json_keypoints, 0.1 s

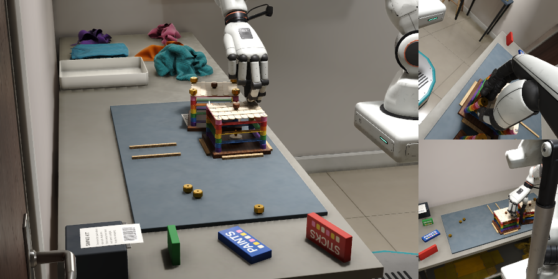R 501 -88 141, 2 0 -100, -10 99 0, 26, tips 21 43 176, 34 90 178, 9 90 177, -14 57 94, -30 55 85. Base. Camera 981 1706 711, -18 -92 -36, -98 20 0
{"arm": {"points": [498.2, -87.8, 260.9, 502.9, -110.8, 141.0, 498.2, -65.4, 140.8], "thumb": [21.1, 43.3, 176.4], "index": [33.7, 90.1, 178.2], "middle": [9.4, 90.3, 177.4], "ring": [-13.9, 57.2, 94.0], "little": [-30.2, 55.4, 84.6]}, "base": [0.0, 0.0, 0.000]}

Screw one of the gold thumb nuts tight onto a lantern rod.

{"arm": {"points": [501.4, -88.6, 259.2, 506.8, -111.2, 139.2, 495.7, -66.3, 139.2], "thumb": [20.9, 43.3, 176.5], "index": [33.6, 90.5, 178.3], "ring": [-14.2, 57.4, 93.9], "little": [-29.9, 55.5, 84.5]}, "base": [0.0, -0.1, 0.000]}
